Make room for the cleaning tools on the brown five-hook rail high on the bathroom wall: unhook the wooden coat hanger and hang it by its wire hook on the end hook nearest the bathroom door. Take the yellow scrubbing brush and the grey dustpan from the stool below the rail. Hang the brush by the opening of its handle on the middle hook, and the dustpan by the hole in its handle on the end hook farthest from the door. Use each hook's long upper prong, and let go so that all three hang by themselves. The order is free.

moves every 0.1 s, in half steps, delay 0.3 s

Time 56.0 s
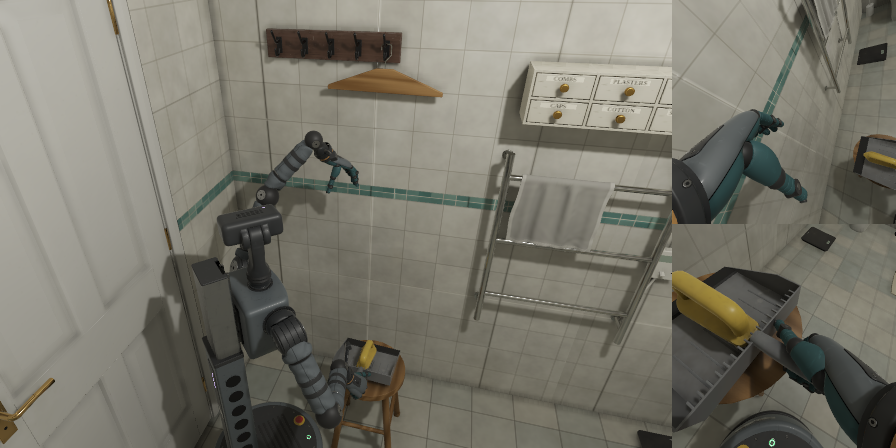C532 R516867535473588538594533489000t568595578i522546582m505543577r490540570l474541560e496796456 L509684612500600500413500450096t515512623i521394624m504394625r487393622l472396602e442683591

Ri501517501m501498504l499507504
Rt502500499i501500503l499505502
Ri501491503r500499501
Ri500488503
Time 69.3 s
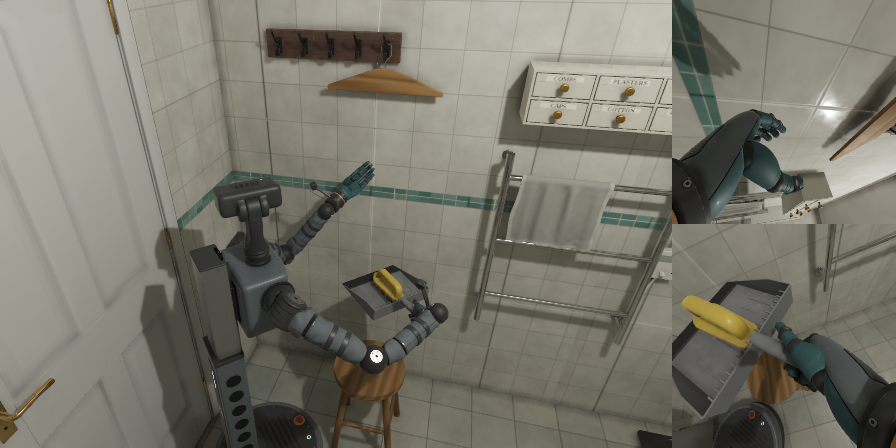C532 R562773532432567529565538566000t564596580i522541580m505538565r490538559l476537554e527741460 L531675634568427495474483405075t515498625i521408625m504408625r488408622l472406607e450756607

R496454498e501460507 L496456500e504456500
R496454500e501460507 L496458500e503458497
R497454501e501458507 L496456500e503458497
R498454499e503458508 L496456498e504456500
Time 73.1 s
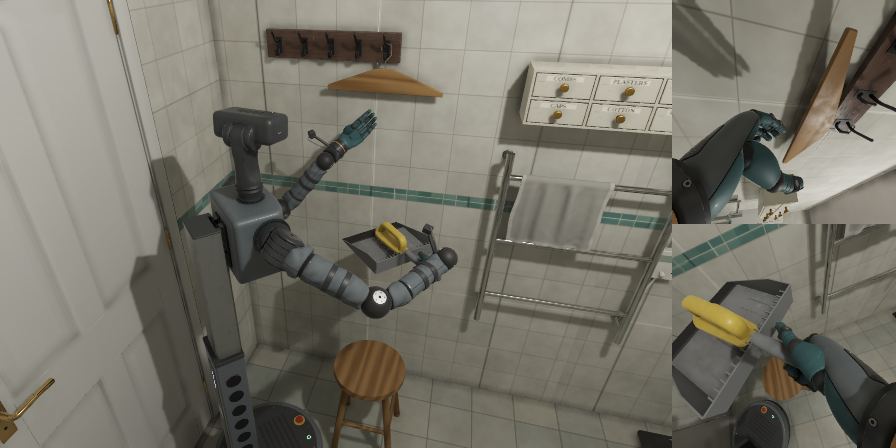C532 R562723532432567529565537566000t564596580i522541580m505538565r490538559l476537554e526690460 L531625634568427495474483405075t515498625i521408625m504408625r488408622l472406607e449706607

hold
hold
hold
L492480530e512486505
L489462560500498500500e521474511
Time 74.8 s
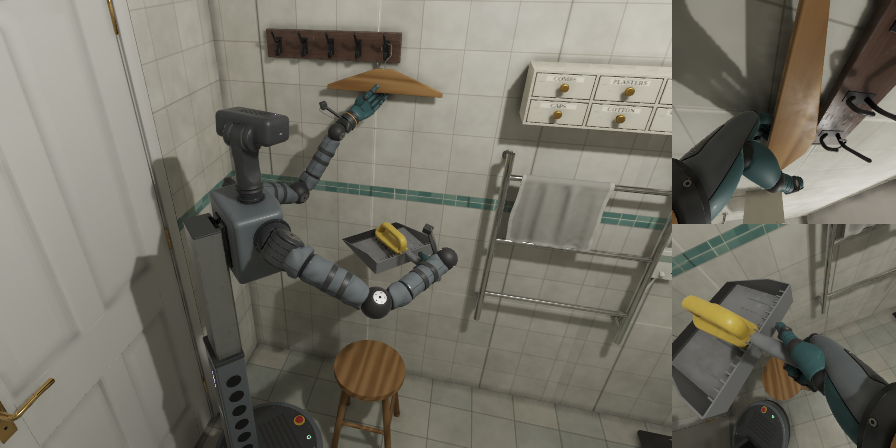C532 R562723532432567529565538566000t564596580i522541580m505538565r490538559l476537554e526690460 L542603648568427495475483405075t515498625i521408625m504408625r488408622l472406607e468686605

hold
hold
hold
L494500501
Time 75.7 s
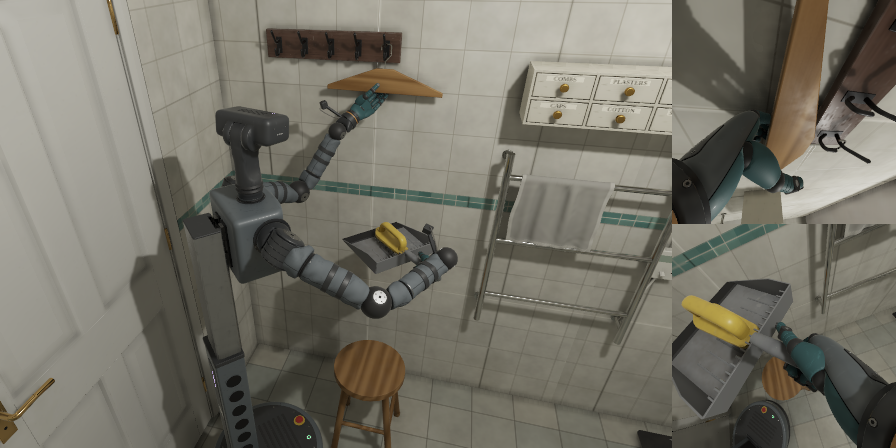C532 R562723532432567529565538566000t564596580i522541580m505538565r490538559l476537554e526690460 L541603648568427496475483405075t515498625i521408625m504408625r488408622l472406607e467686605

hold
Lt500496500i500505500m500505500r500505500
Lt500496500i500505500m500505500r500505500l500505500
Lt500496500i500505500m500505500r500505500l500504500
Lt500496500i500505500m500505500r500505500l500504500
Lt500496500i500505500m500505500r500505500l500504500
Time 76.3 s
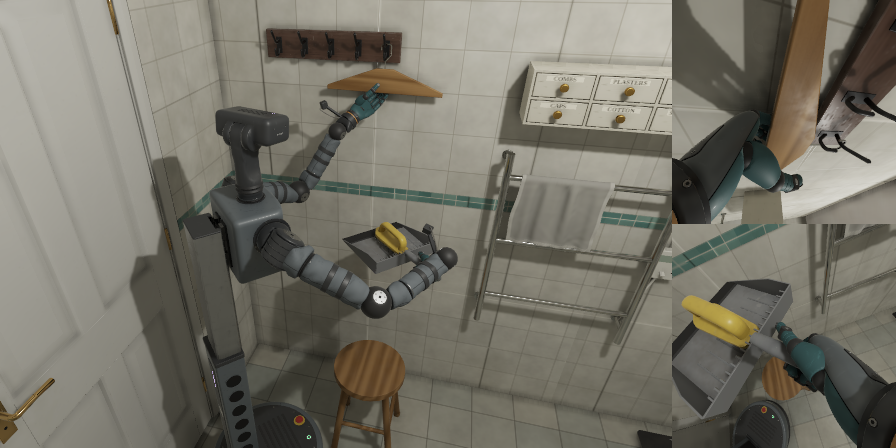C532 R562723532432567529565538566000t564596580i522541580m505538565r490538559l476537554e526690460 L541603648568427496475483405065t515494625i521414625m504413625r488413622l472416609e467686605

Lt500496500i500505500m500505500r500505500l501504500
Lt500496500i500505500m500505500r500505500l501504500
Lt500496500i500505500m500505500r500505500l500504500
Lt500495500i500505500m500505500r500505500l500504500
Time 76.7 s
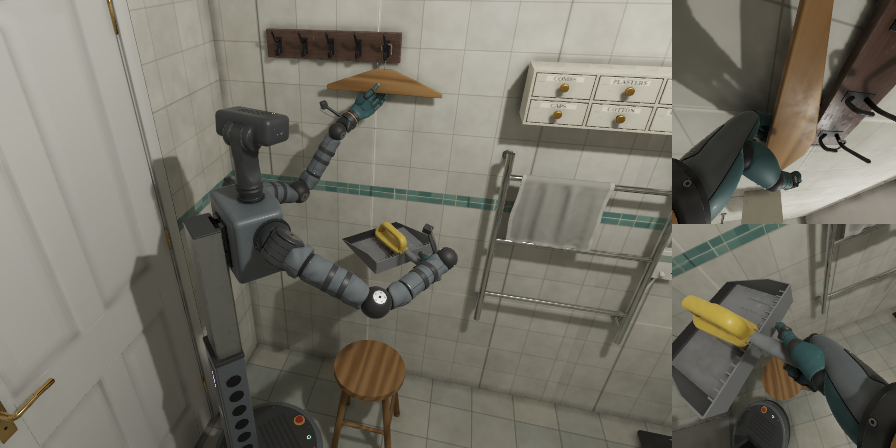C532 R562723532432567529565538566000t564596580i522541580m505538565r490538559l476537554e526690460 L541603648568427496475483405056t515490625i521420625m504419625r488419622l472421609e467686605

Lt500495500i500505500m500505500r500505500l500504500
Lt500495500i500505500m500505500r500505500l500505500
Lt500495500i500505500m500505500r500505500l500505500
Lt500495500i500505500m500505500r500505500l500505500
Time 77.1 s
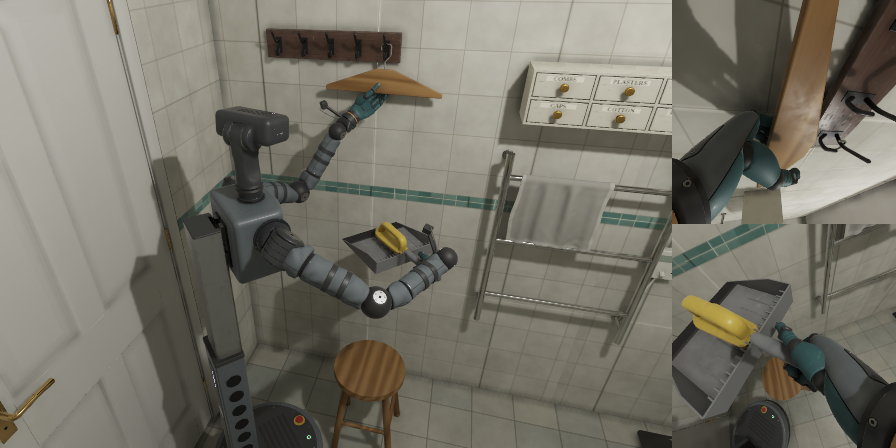C532 R562723532432567529565538566000t564596580i522541580m505538565r490538559l476537554e526690460 L541603648568427496475483405045t515485625i521426625m504425625r488425622l472426609e467686605

Lt500495500i500505500m500505500r500505500l500505500
Lt500495500i500505500m500505500r500505500l500505500
Lt500495500i500505500m500505500r500505500l500506500
Lt500494500i500505500m500505500r500505500l500506500
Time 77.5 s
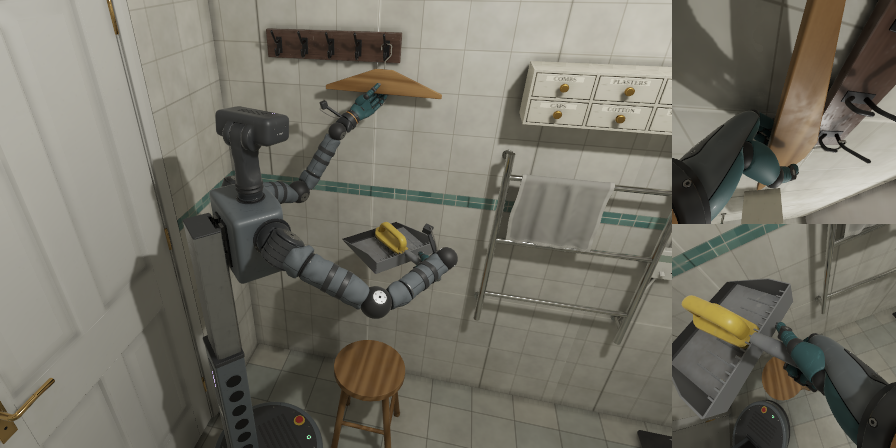C532 R562723532432567529565538566000t564596580i522541580m505538565r490538559l476537554e526690460 L541603648568427496475483405032t515479625i521432625m504431625r488431622l472432609e467686605

Lt500494500i500505500m500505500r500505500l500506500
Lt500494500i500505500m500505500r500505500l500506500
Lt499494500i500506500m500505500r500505500l500506500
Lt499494500i500506500m500505500r500505500
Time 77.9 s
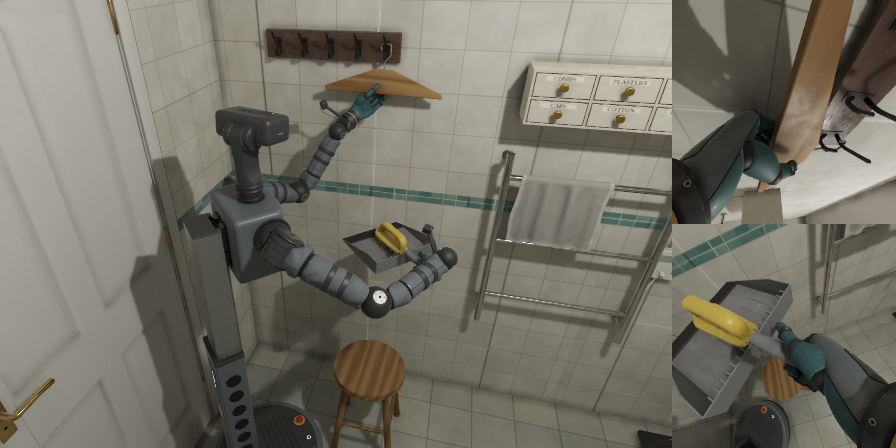C532 R562723532432567529565538566000t564596580i522541580m505538565r490538559l476537554e526690460 L541603648568427496475483405019t516472625i521439625m504438625r488438622l472440609e467686605

Lt500494500m500506500r500505500
Lt501491497i500505498m500502499r500507500l501502500
Lt503474489i499513494m500506496r500503499
Lt505460479i498521490m500509494r501506497
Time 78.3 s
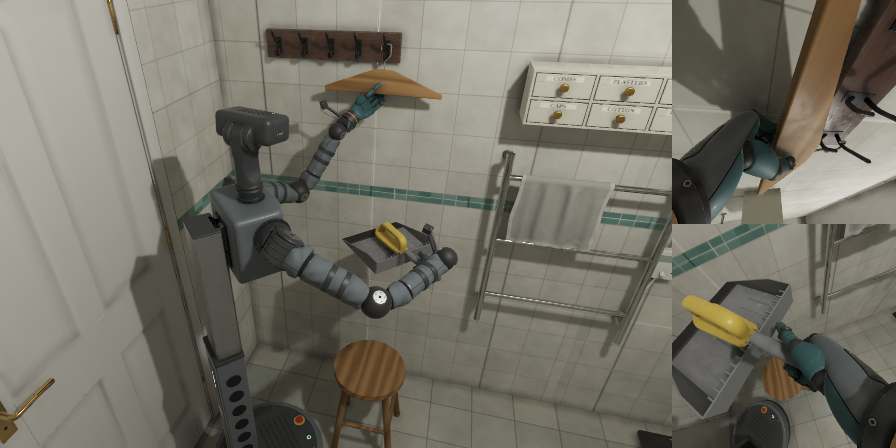C532 R562723532432567529565538566000t564596580i522541580m505538565r490538559l476537554e526690460 L541603648568427496475483405009t515468625i521443626m504443626r488443622l472446610e467686605

Lt505457476i498525488m501511494r501507497
Li497527487m501512494r501506497
Li496527486l500501500
Li497528486
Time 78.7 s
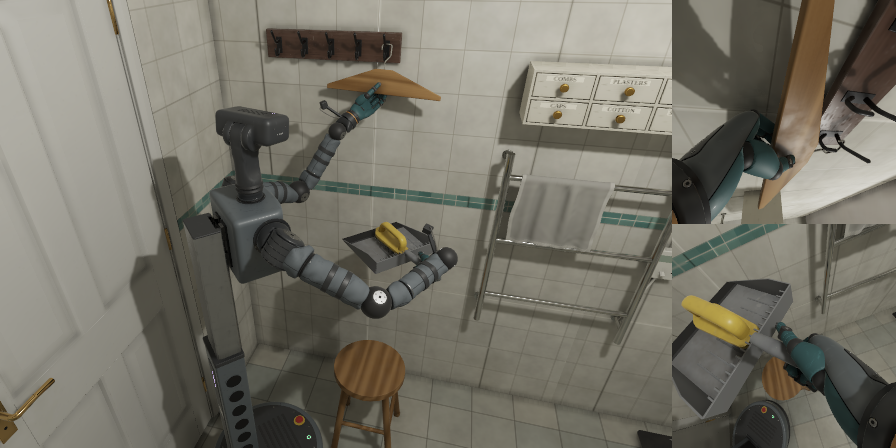C532 R562723532432567529565538566000t564596580i522541580m505538565r490538559l476537554e526690460 L541603648568427495475483405006t516465624i522443626m504444625r487446622l473448610e467686605

Lt503460477r501505498
hold
L497496495
L499492487
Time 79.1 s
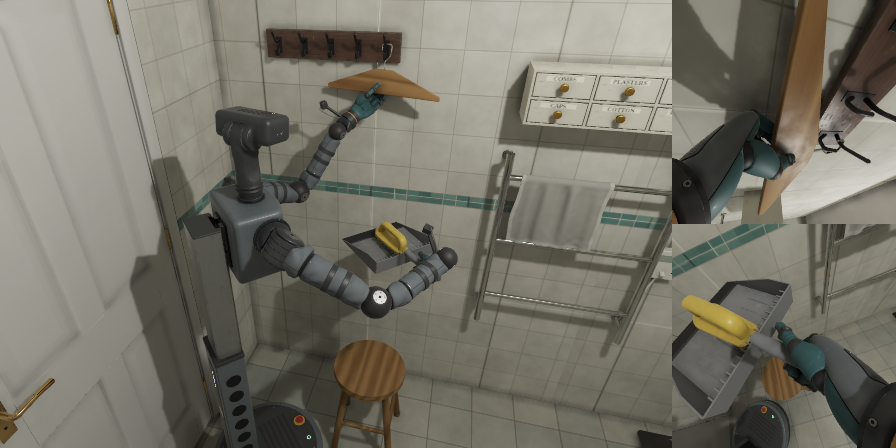C532 R562723532432567529565538566000t564596580i522541580m505538565r490538559l476537554e526690460 L541603648568427496475483405005t517464624i521443626m504445625r488447621l473449610e467686605

L498484480
L495476480
L492468482
L492466482t502460478i498529485
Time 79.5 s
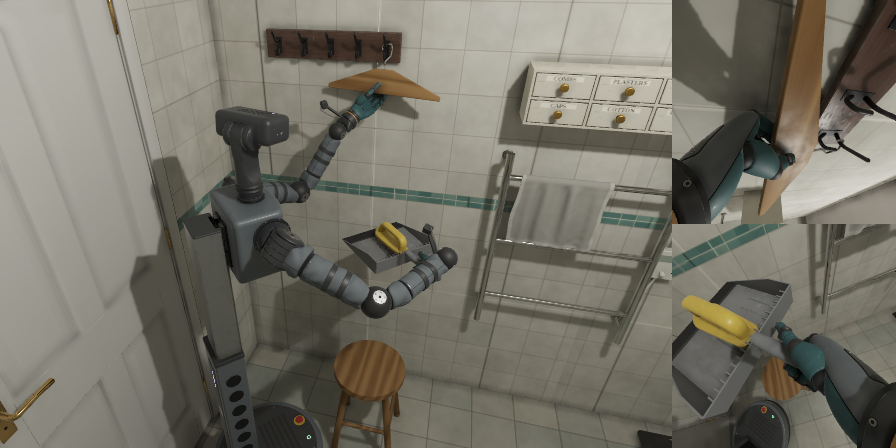C532 R562723532432567529565538566000t564596580i522541580m505538565r490538559l476537554e526690460 L542602647568427496475482405005t517464624i521443626m504445625r488447622l473449610e468686605

L491464480
L488460479
L481462472
L469472460e502496499
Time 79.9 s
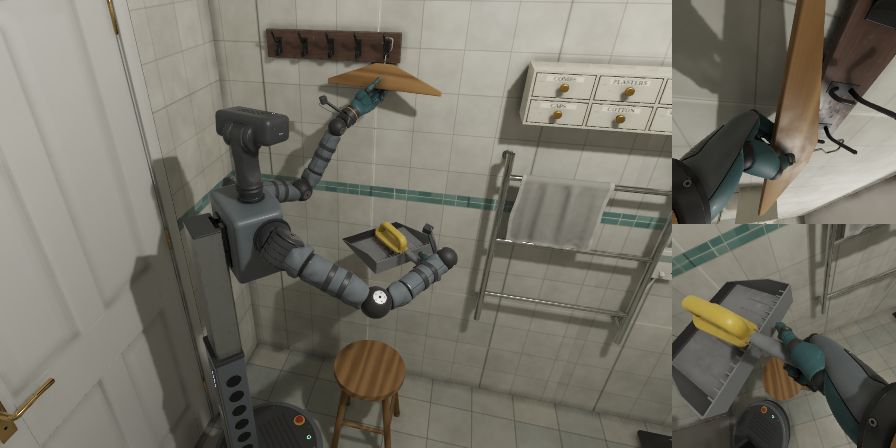C532 R562723532432567529565537566000t564596580i522541580m505538565r490538559l476537554e526690460 L541596643568427496475483405005t517464624i521443626m504445625r488447622l473449610e471683604

L451482464
L429490479
L413496498t501460478
L401498517
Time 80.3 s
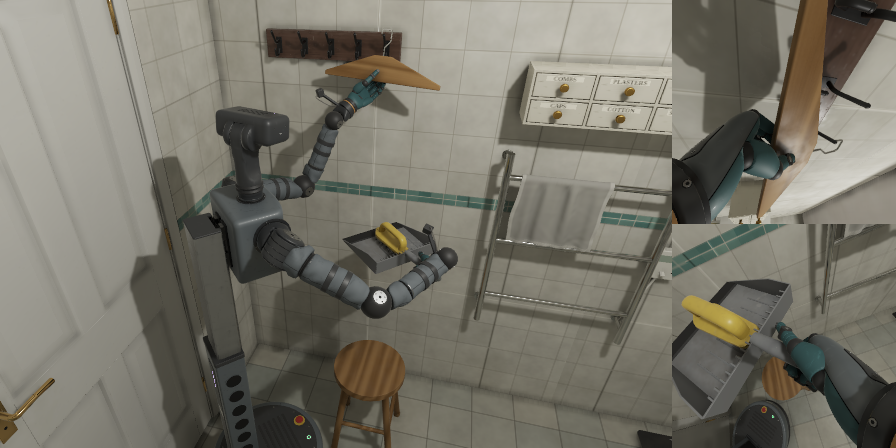C532 R562723532431567529565538566000t564596580i522541580m505538565r490538559l476537554e526690460 L538589636568427495475483405005t517464624i520443626m504445625r488447621l473449610e472679603

L395498527e444512547
L393498531e439512546
L393498528e438506541
L394498525
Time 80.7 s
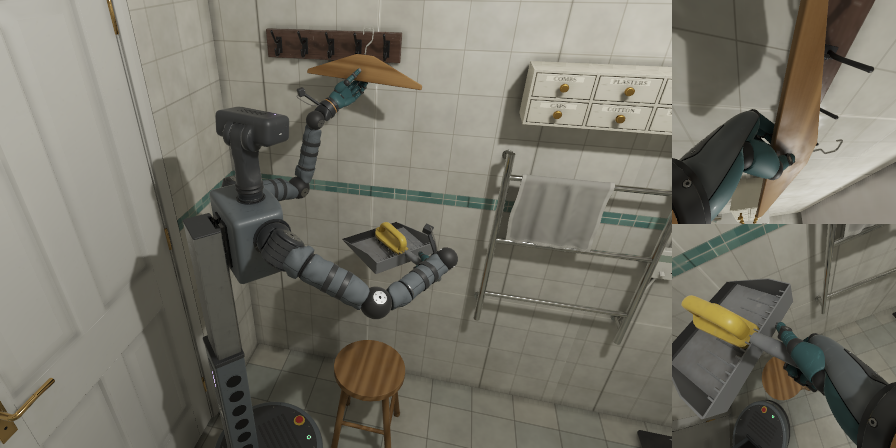C532 R562723532432567529565537566000t564596580i522541580m505538565r490538559l476537554e526690460 L517588635568427496475482405005t517464624i520443626m504445625r488447621l473449610e462684611

L394498525
L395498527
L395498527t500461478
L394498525
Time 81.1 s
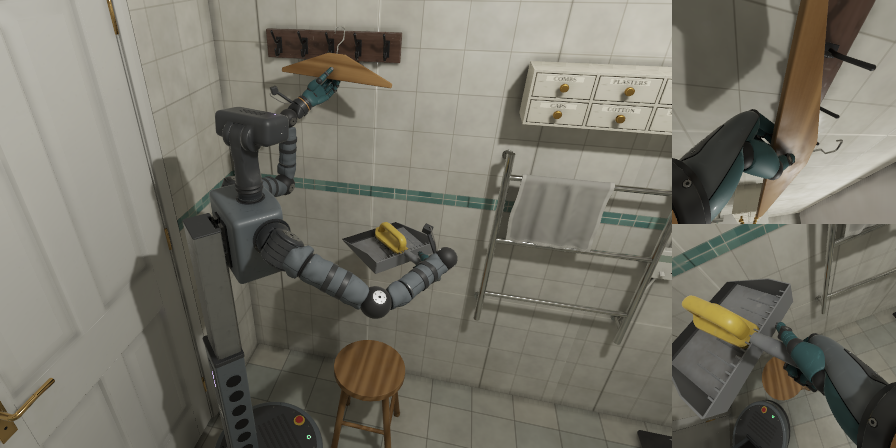C532 R561723532431567529565538566000t564596580i522541580m505538565r490538559l476537554e526690460 L497588641568427496475482405005t517464624i520443626m504445625r488447621l473449610e451685618

L396498524
L396498524
L396498524
L397498526
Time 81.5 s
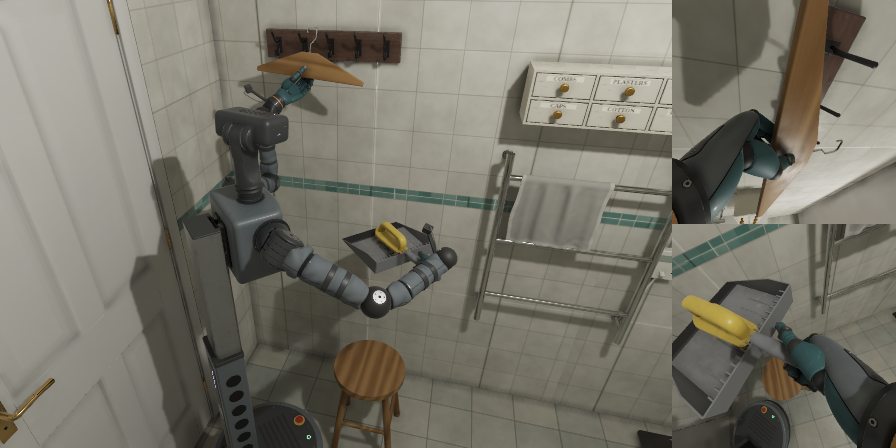C532 R561723532432567529565538566000t564596580i522541580m505538565r490538559l476537554e526690460 L474588647568427496475482405005t516464624i520443626m504445625r488447621l473449610e437685624

L408498529
L430498532
L457498525
L483498510
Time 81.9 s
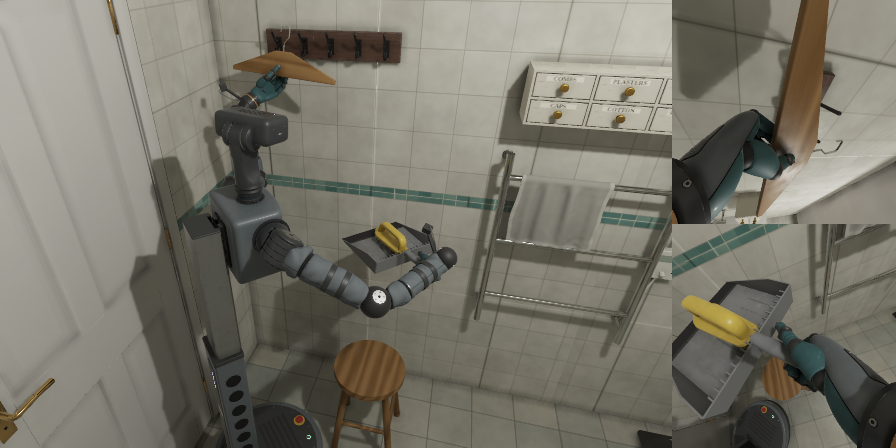C532 R561723532432567529565538566000t564596580i522541580m505538565r490538559l476537554e526690460 L448588654568427495475483405005t516464624i520443626m504445625r488447621l473449610e424683626

hold
hold
Lt499461479
hold
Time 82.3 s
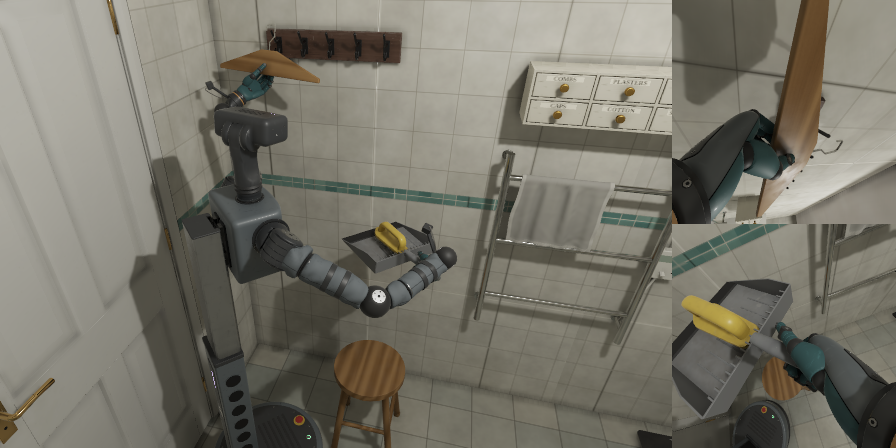C532 R561723532432567529565538566000t564596580i522541580m505538565r490538559l476537554e526690460 L440588659568427495475482405005t516464624i520443626m504445625r488447621l473449610e422682627

hold
L499498494
L500496493
hold
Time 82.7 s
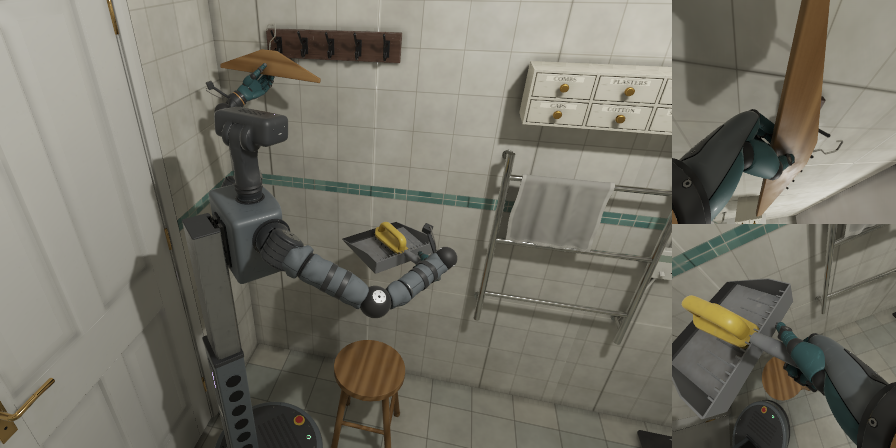C532 R561723532432567529565538566000t564596580i522541580m505538565r490538559l476537554e526690460 L440588659568427496475482405005t516464624i520443626m504445625r488447621l473449610e422682627

hold
hold
L497502515
L499506533t499461479i498530484m501511495
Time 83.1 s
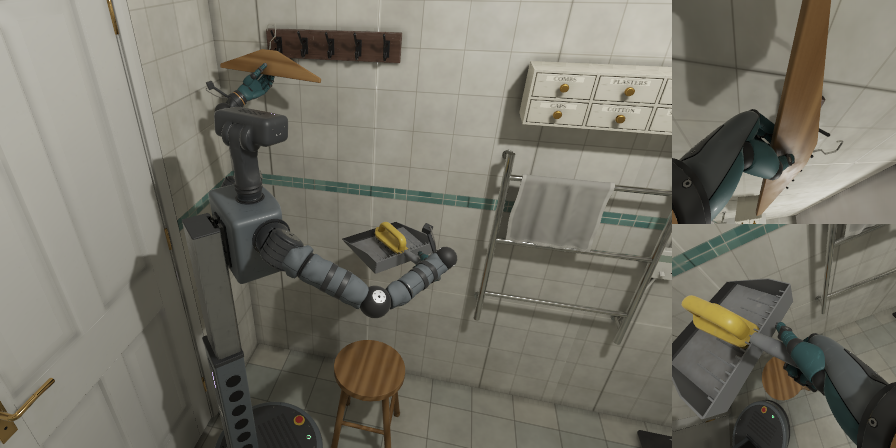C532 R561723532432567529565538566000t564596580i522541580m505538565r490538559l476537554e526690460 L441588659568427496475482405005t516464624i520443626m504445625r488447621l473449610e422681627

L500512532
L501518521
L501522513i497528485
L502524511
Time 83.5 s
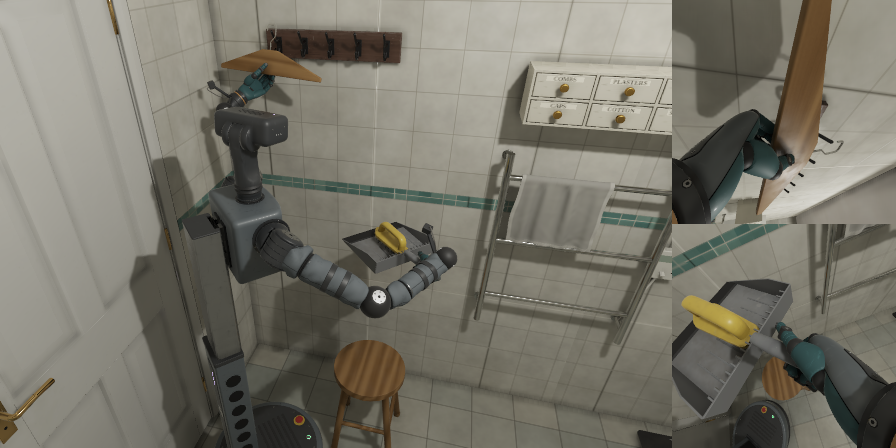C532 R561723532432567529565538566000t564596580i522541580m505538565r490538559l476537554e526690460 L441589664568427495475483405005t516464624i521443626m505445625r488447622l473449610e422682627

L502524508
L502524508
L501522506
L501520506
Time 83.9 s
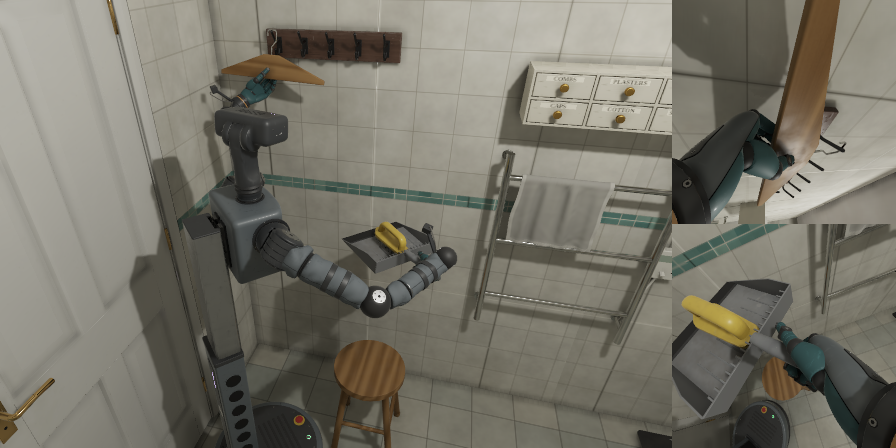C532 R561723532432567529565538566000t564596580i522541580m505538565r490538559l476537554e526690460 L441594668568427496475483405005t515465624i522444626m505445625r488446622l473449610e424685626

L501516506
L500514507
L499512510
L500510512
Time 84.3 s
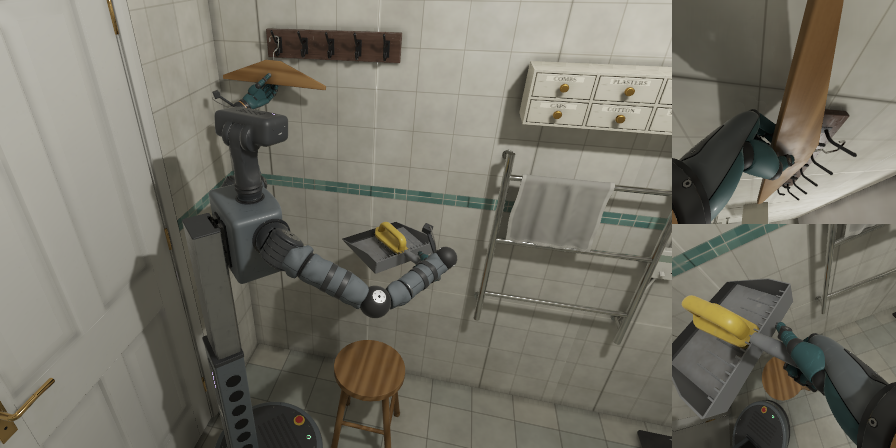C532 R561723532432567529565538566000t564596580i522541580m505538565r490538559l476537554e526690460 L442599670568427496475482405005t515465624i522444626m505445625r488446622l473449610e426688624

L499504505
hold
hold
hold
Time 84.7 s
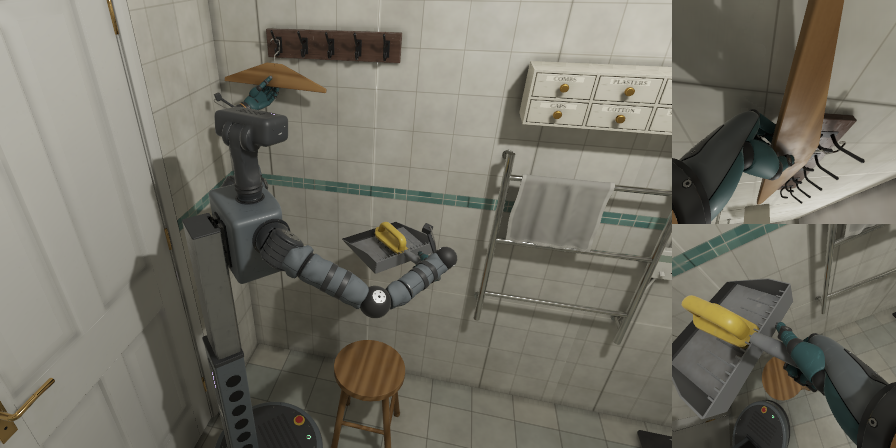C532 R561723532432567529565538566000t564596580i522541580m505538565r490538559l476537554e526690460 L443602673568427495475483405005t515465624i522444626m505445625r488446622l473449610e427690624

Lt499469486i498521490m500508496r500505498
Lt499489497i499507498m500503499r500502499
Lt500501500i501500500m500499500r500499500l500499500
Li502499500r501498500l500498500
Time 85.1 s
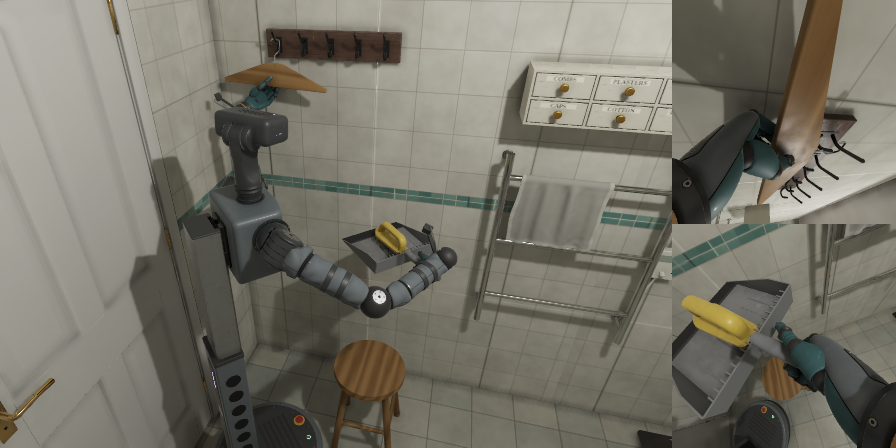C532 R561723532432567529565538566000t564596580i522541580m505538565r490538559l476537554e526690460 L443602673568427495475483405005t515465624i522444626m505445625r488446622l473449610e427690624

L498500497t500501500i501498500m500498500r500498500l500497500
Lt500501500i500498500m500497500r500497500l500497500
Lt500504499i500494499m500494499r500493500l500494500
Lt500509499i500489499m500490500r500491499l500484500
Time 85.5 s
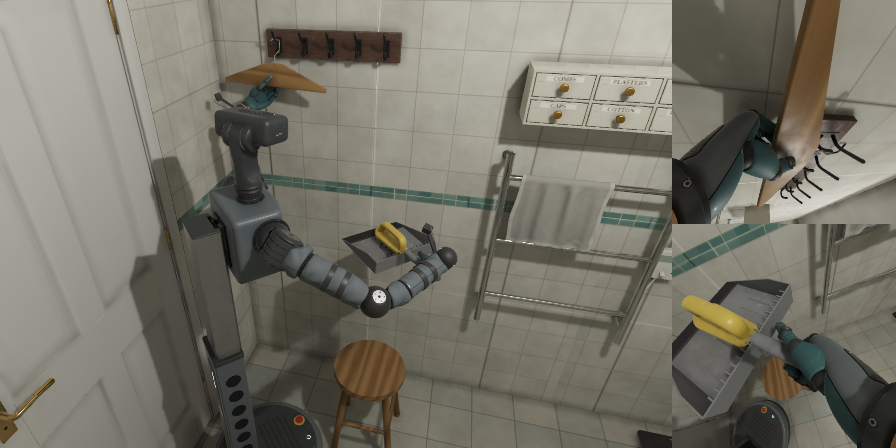C532 R561723532432567529565538566000t564596580i522541580m505538565r490538559l476537554e526690460 L443602673568427496475482405010t515468625i522443626m505443626r488444622l473448610e427690624

Lt500512500i500485500m499486500r500487500l500479500
Lt500515500i499484500m499484500r500484500l500483500
Lt500516500i499483500m499483500r500481500l499482500
Lt500517500i499482500m500482500r500485500l500482498
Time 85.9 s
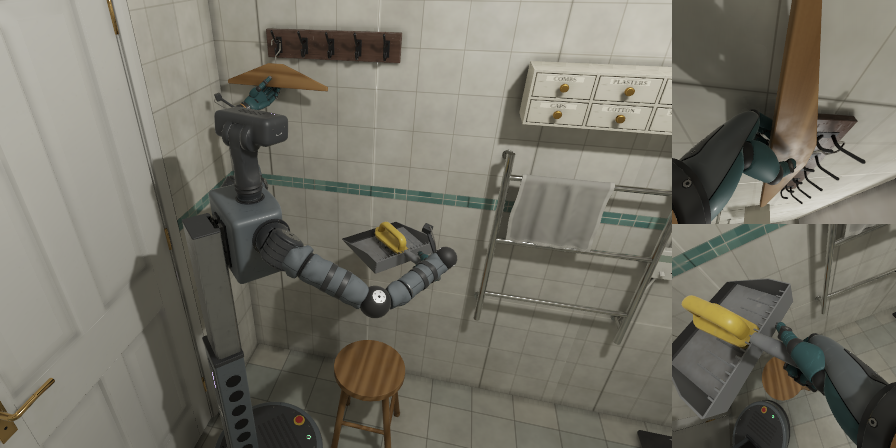C532 R561723532432567529565538566000t564596580i522541580m505538565r490538559l476537554e526690460 L442602673568427496475482405023t515474624i522434625m505435625r488436622l472436610e427690624

Lt500518500i500482500m500482500r500482500l500482496
Lt500514500i500487500m500485500r500484500l501487496
hold
Ll500497499
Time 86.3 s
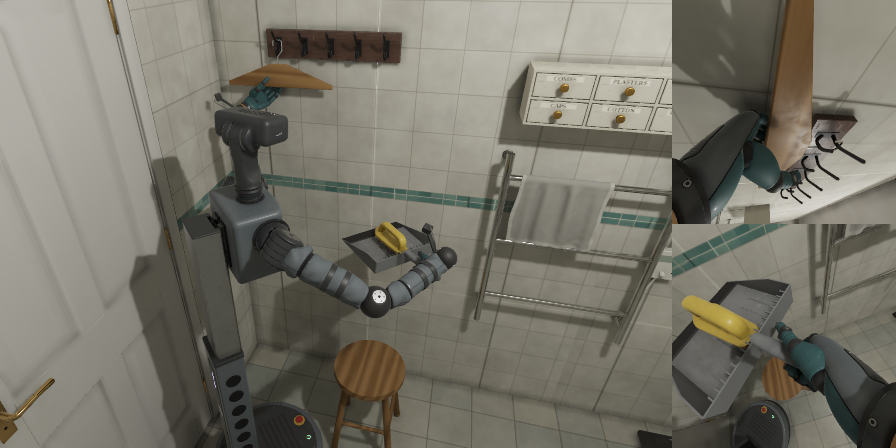C532 R561723532432567529565538566000t564596580i522541580m505538565r490538559l476537554e526690460 L443602673568427496475482405071t515496625i521409626m504411626r488413622l472409608e427690624

hold
hold
hold
hold
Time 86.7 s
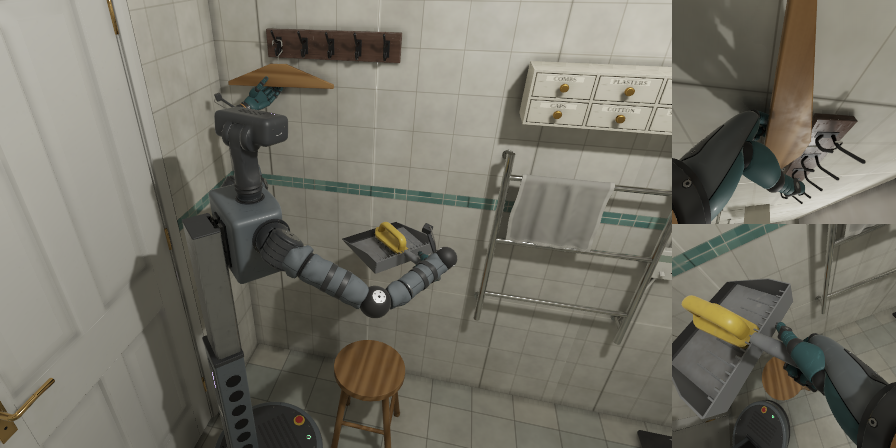C532 R561723532432567529565538566000t564596580i522541580m505538565r490538559l476537554e526690460 L443602673568427496475482405087t515504624i521402626m504402626r488402622l472402606e427690624

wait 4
L495502496
L477520497
L461538500
L453546500
L456548496
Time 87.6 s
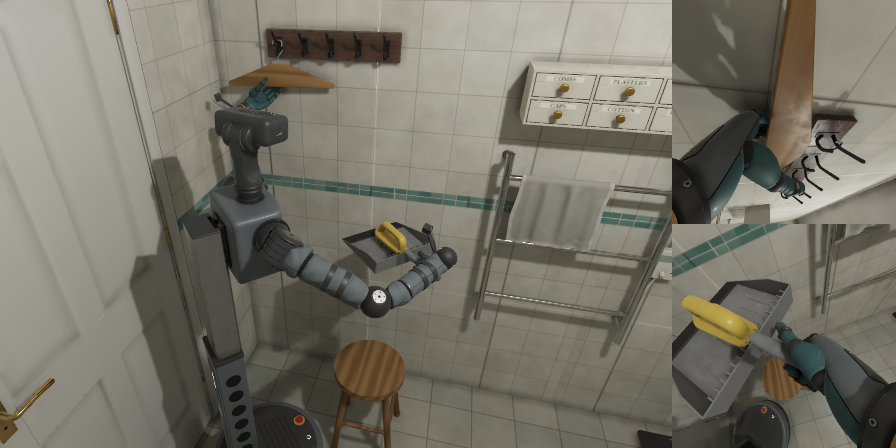C532 R561723532432567529565538566000t564596580i522541580m505538565r490538559l476537554e526690460 L442603673568427495475482405087t515504624i521402626m504402626r488402622l472402606e427690624

L467544480
L483540459503500501500
L512534437506502506500
L540530426512504512500
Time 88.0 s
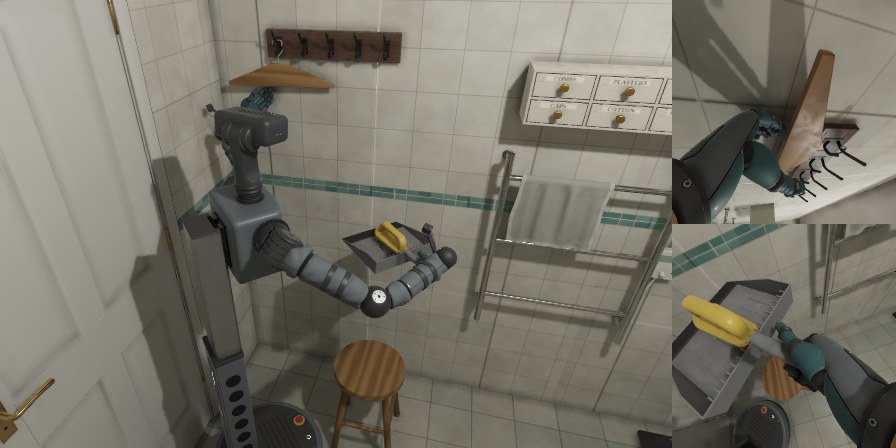C532 R561723532432567529565538566000t564596580i522541580m505538565r490538559l476537554e526690460 L432614673568427496475482405087t515504624i521402626m504402626r488402622l472402606e426695621

L560528428516508519500
L572526437520512523500
L578526440524512525500
L578526443523512528500
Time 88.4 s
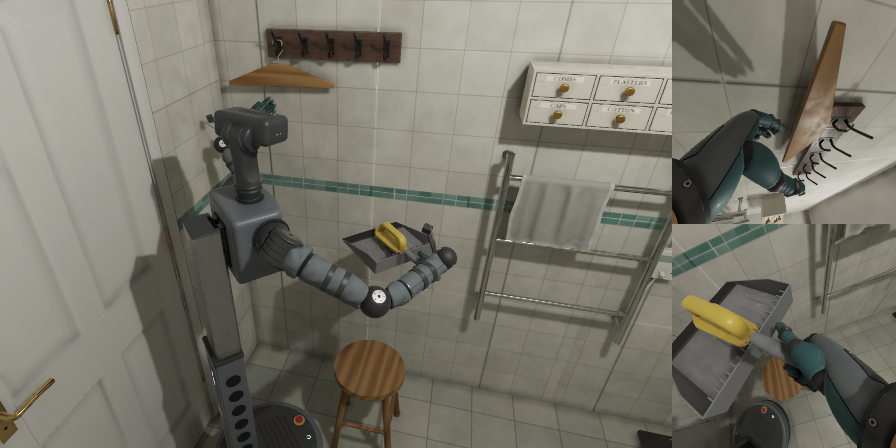C532 R561723532432567529565538566000t564596580i522541580m505538565r490538559l476537554e526690460 L439623658574433489473487404087t515504624i521402626m504402626r488402622l472402606e430705614

L576528444523512528500
L573532443522512526500
L571534444522512526500
L571532444522512526500
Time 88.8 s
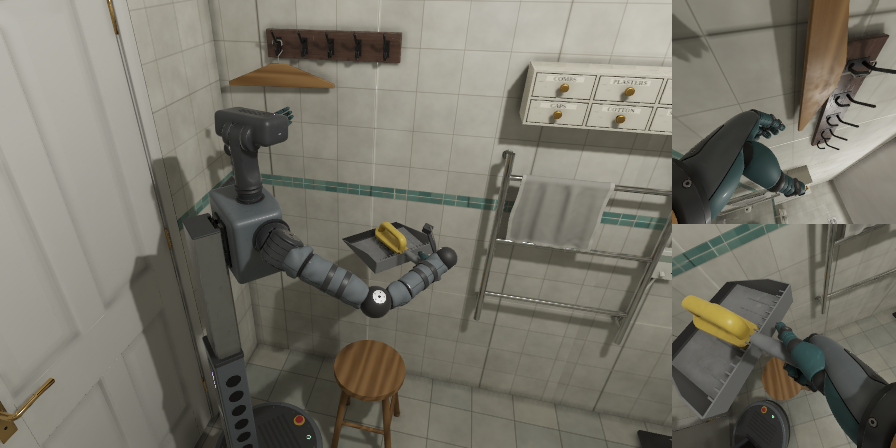C532 R561723532432567529565538566000t564596580i522541580m505538565r490538559l476537554e526690460 L456629646583450473467496406087t515504624i521402626m504402626r488402622l472402606e432709611

L570534445522512526500
L570536445523510528500
L568536446522510526500e504506491
L566538447522512526500e508502493
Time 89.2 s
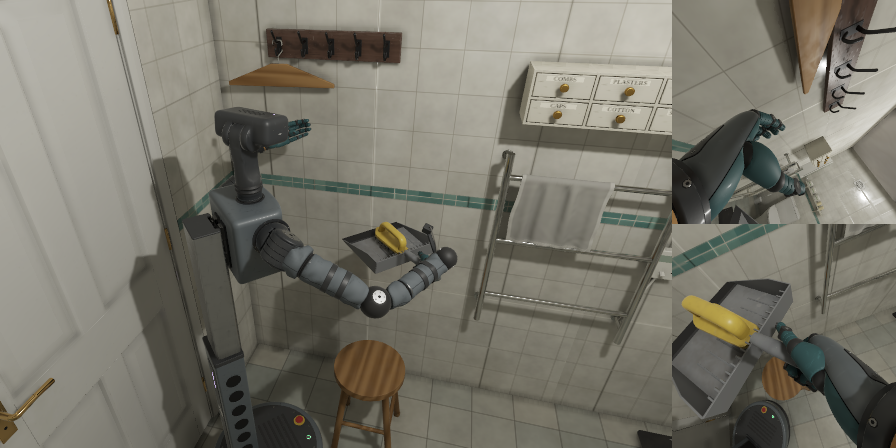C532 R561723532432567529565538566000t564596580i522541580m505538565r490538559l476537554e526690460 L475638632587477457457506410087t515504624i521402626m504402626r488402622l472402606e433714606

L565540448522512526500
L562540447522512526500
L561538450522512526500
L559538451522510526500
